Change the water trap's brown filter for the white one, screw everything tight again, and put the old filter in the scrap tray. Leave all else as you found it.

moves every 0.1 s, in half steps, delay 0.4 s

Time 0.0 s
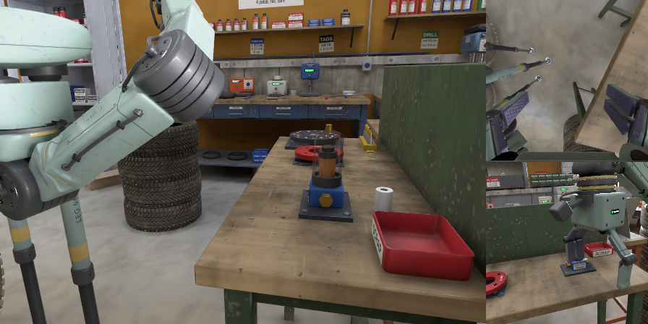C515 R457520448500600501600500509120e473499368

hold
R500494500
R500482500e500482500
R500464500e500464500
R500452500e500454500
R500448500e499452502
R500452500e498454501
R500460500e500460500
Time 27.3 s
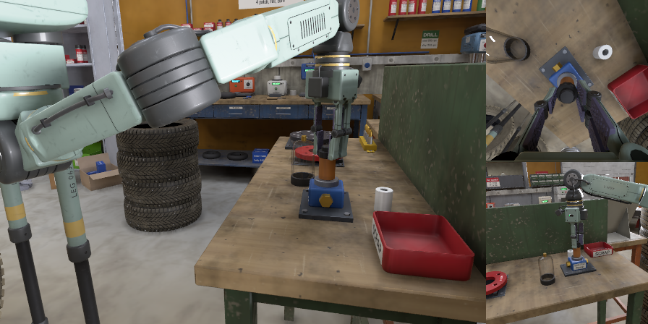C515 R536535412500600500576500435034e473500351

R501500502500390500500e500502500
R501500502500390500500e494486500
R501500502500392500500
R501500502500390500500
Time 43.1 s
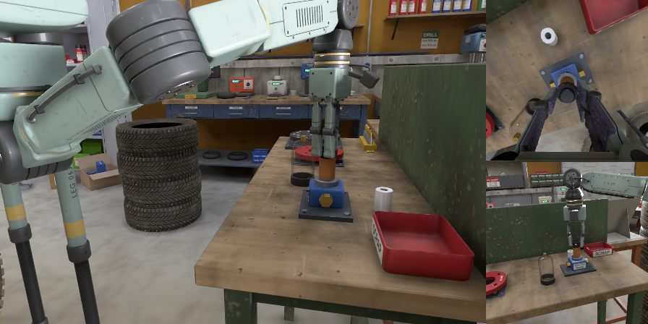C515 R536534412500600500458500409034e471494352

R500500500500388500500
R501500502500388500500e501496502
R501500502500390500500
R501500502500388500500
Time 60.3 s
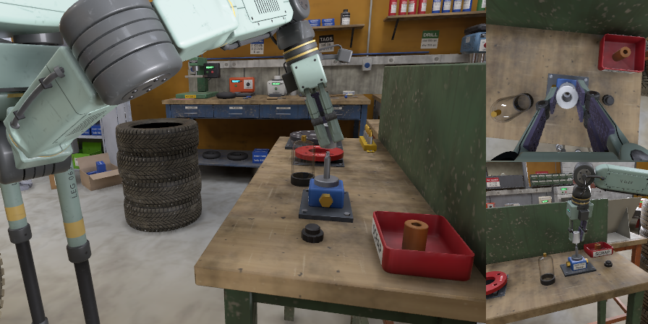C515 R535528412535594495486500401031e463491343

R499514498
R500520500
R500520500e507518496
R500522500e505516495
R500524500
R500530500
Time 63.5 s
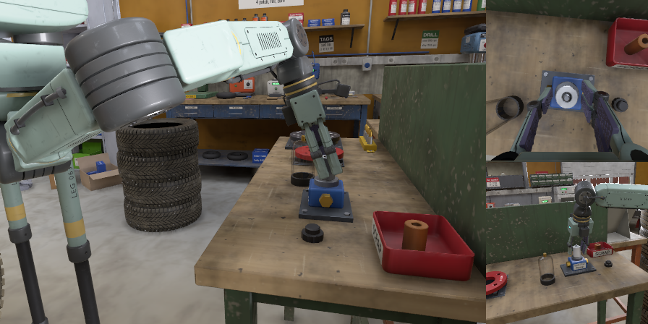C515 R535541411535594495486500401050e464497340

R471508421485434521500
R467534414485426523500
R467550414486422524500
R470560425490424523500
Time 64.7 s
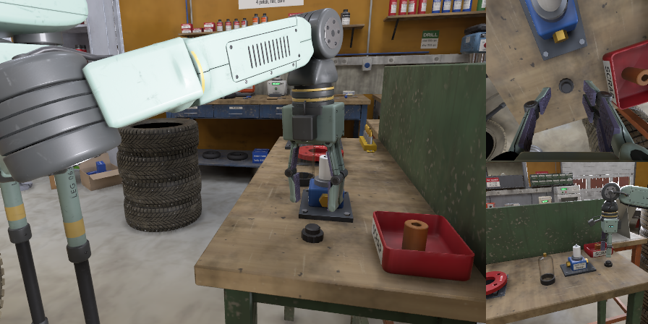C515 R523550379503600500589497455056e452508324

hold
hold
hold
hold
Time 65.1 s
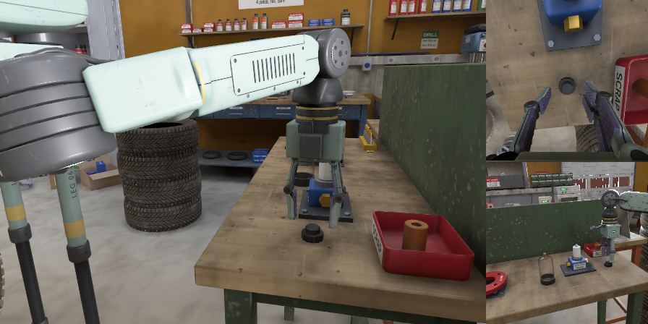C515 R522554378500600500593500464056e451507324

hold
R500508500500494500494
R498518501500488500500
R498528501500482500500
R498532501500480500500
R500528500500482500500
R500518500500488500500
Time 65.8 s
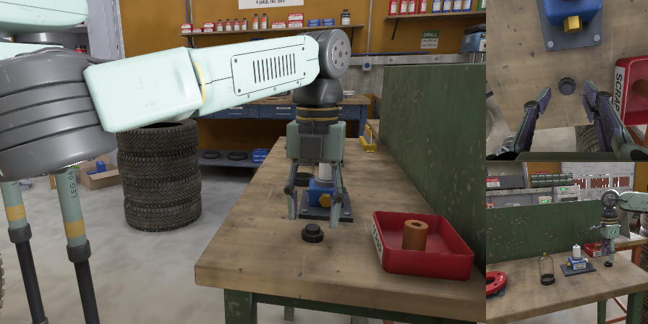C515 R522555378500600500594500467053e451508324

R500508500
hold
hold
R500500500500500500478
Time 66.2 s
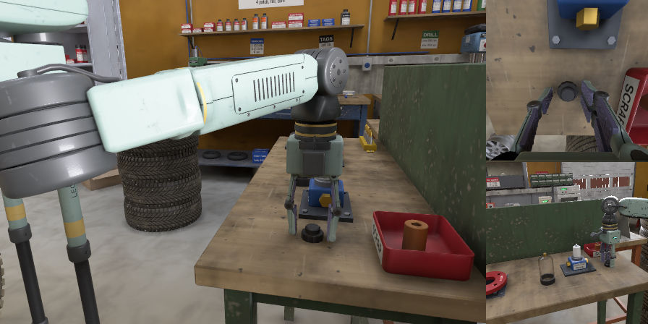C515 R522561378500600500598500480050e452511323

hold
hold
hold
hold
hold
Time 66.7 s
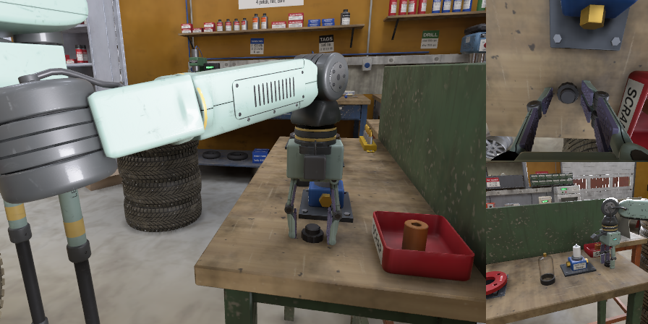C515 R522562378500600500598500481048e451511323

hold
R500500500500500500493
hold
hold
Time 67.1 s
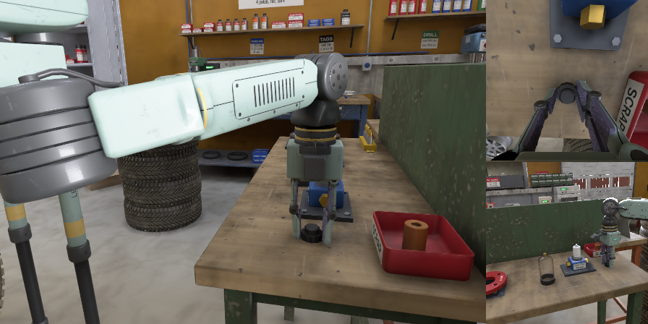C515 R522562378500600500598500481035e452511323

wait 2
R501488502500490500500
R503472503500476500500
R505452511500450500500
R507438519500424500500
R513428532500404500500e521454532
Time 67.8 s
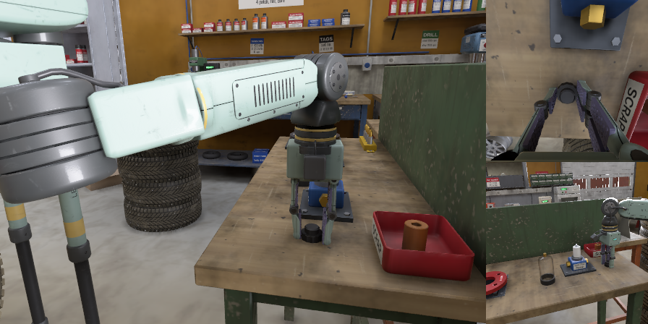C515 R522562378500600500598500482034e452511323

R518428543500396500500e529454540
R522430552500394500500
R524434558500390500500
R525442562498390501500e543472559
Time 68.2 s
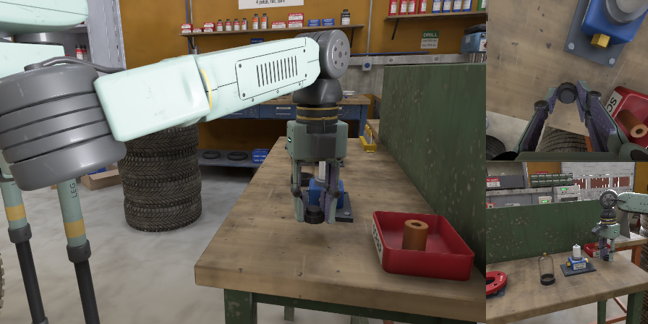C515 R523550381500600500597500526034e455505327

R526446566500392500500e537464563
R529454569500394500500e538474564
R528468565499402498500
R524492558499416498500
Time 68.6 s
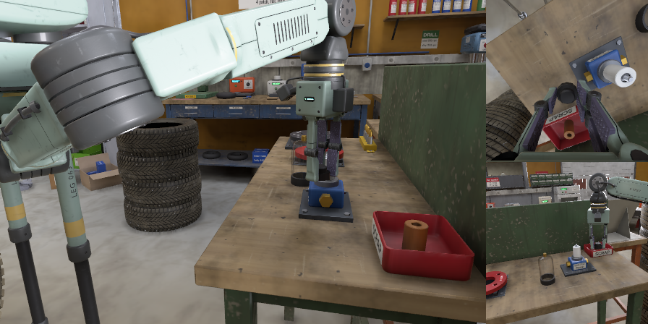C515 R528536393500600500549500587034e464499338

R518512543500432500500
R510520522500454500500
R504516507502472499500
R501510502
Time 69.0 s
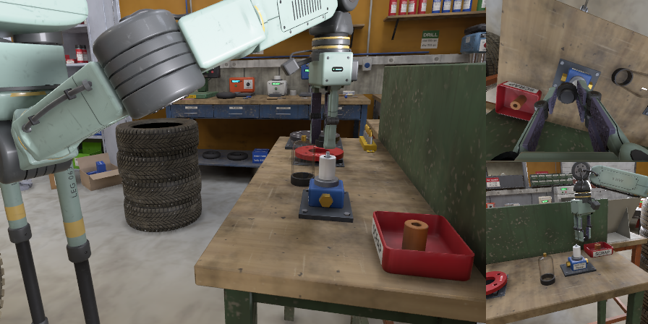C515 R534527407500600500476500597034e472497351

R500504500500496500500
R500500500
hold
hold
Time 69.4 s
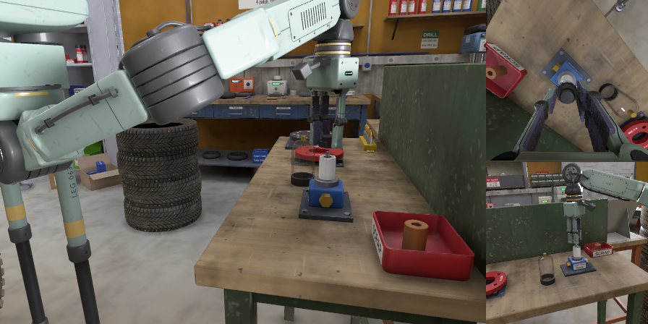C515 R536530412500600500448500585034e474499353

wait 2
R500506500
R500512500500504500500
R500512500500516500500
R499506498500530500500
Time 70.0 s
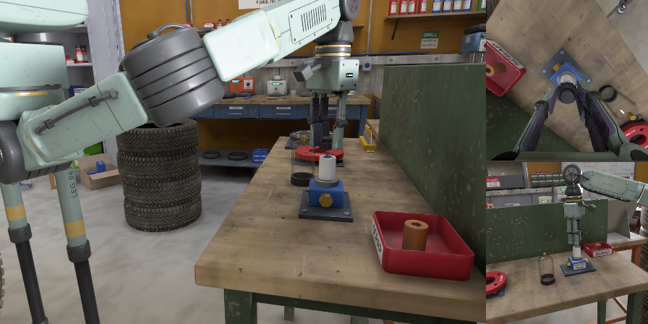C515 R536531412500600500447500585034e474499353

R499504498500538500500
R500506500500540500500
R502506499500538500500
R500506500500538500500
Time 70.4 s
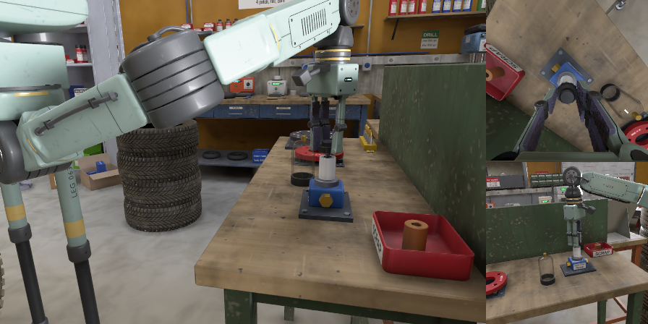C515 R536533412500600500457500590034e474500352

R500506500500538500500
R500506500500536500500
R500504500500524500500
hold
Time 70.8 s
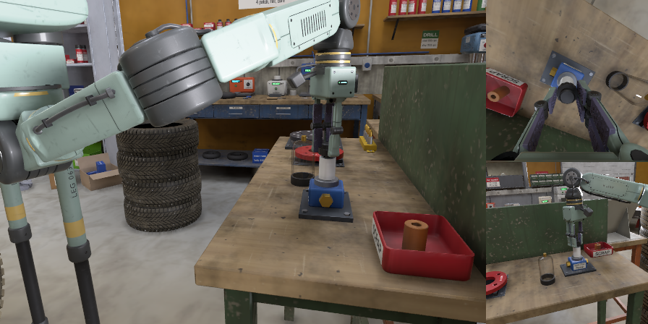C515 R536534412500600500485500599034e473499352

hold
R500504500500542500500
R500504500500586500500
R500504500500606500500
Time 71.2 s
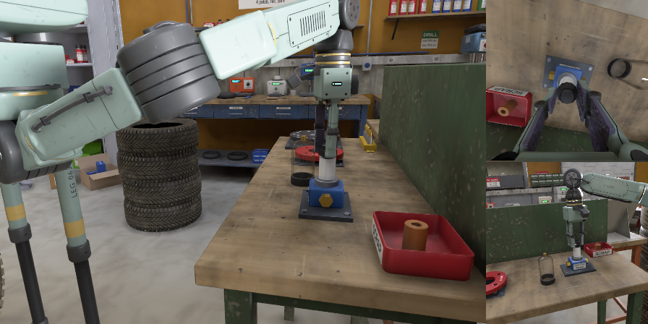C515 R536534411500600500503500600034e473498352

R500504500500606500500
R500504500500608500500
R500504500500606500500
R500504500500604500500
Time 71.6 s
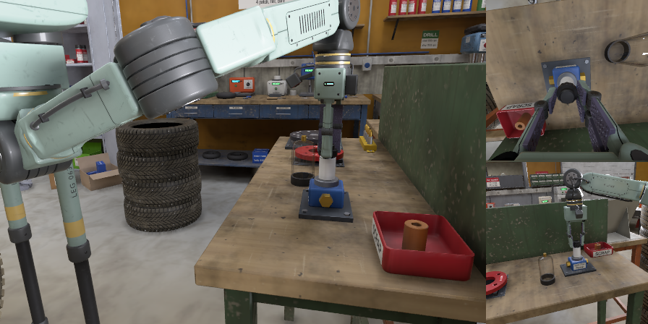C515 R536534411500600500551500586034e472496352

R500504500500606500500
R500504500498606501500e495488503
R500504500498608501500e498498501
R500504500500606500500
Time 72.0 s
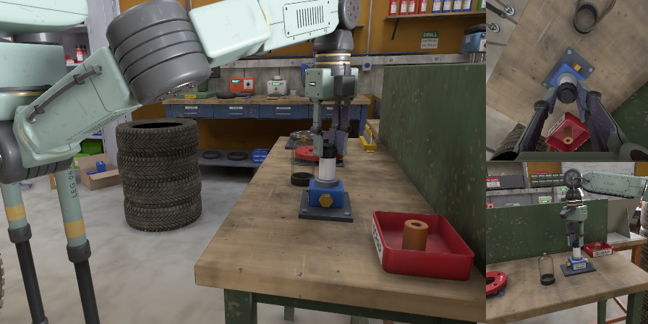C515 R536534411500600500597500523034e470492352

R500504500500606500500e502504499
R500504500500606500500
R500504500500606500500e500498500
R500504500498604501500e504508499
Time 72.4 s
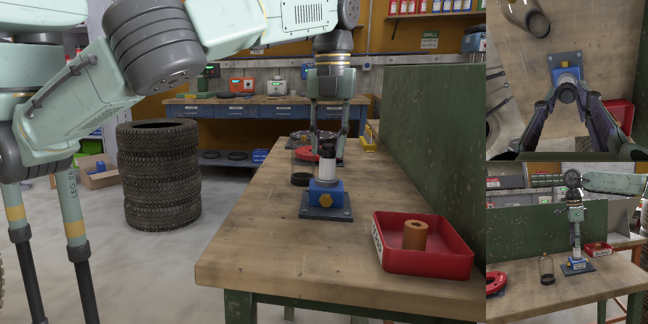C515 R536534412500600500585500447034e469489352

R500504500500604500500
R500504500500606500500e499502498
R500504500498606501500e504506501
R500504500500608500500
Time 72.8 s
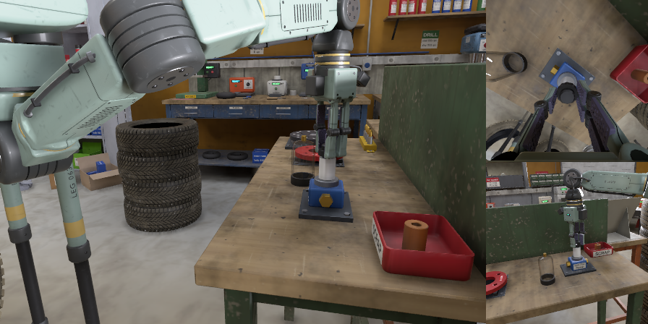C515 R536534412500600500521500402034e469490352

R500504500500606500500e502504499
R500504500500606500500
R500502500500606500500e501498502
R500502500501606502500e504506501
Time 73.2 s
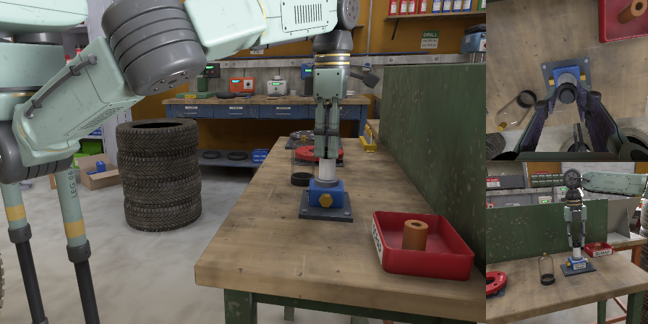C515 R536534412500600500445500416034e469489352

R498502501500606500500
R498502501500606500500
R498502501500598500512e495484505
R499500502500560500500
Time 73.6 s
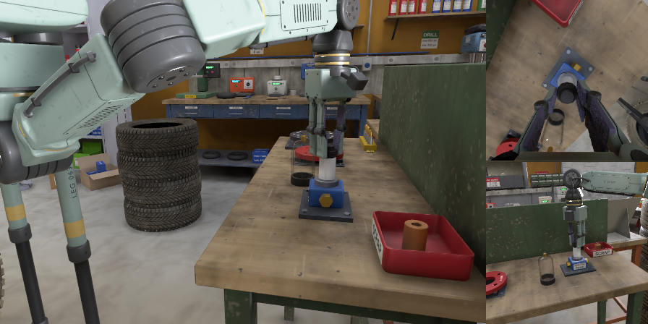C515 R536534412500600500402500481034e469490352

R501500502500512500500
R500500500500456500500
R500500500501412502500
R500500500501392502500
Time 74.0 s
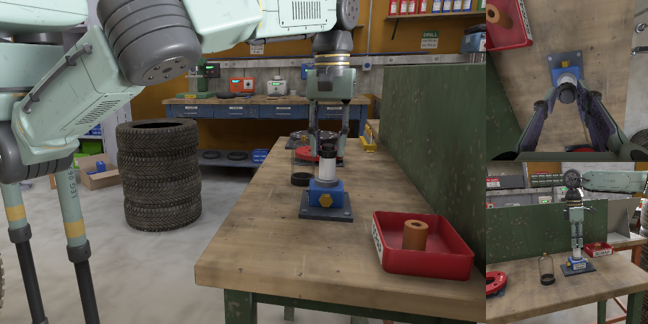C515 R536535412500600500410500544040e468487353

R500500500500390500500
R500500500500390500500
R500500500500390500500
R500502500500392500500
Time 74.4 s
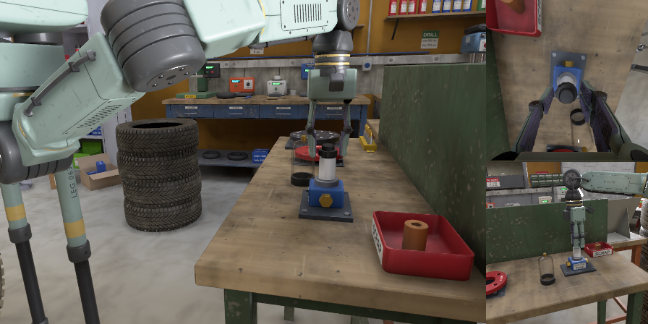C515 R536534412500600500400500493046e470490353

R500500500500392500500
R500500500500390500500
R500500500500388500500
R500500500500392500500
